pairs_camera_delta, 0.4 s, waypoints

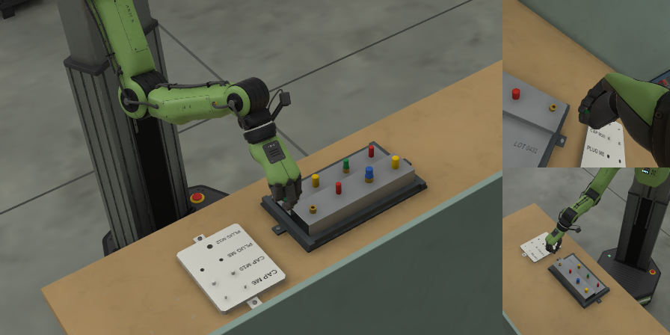R 71 63 1672, 8 75 66, 47 55 -69, 1, tips 16 38 124, 24 53 125, 6 56 125, -11 43 56. Base. Camera 1271, -8 -75 -66

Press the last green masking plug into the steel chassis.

position x=+50 y=-17 z=+16 rotation rx=-0.8 ry=-7.4 rz=-6.3 grip=-1 thumb thumb_x=+2 thumb_y=+14 thumb_z=-6 index index_x=-2 index_y=-8 index_z=-3 middle middle_x=+0 middle_y=-8 middle_z=-4 ring ring_x=+0 ring_y=+0 ring_z=+0 | base forward=+0 left=+0 turn_left=+0.0
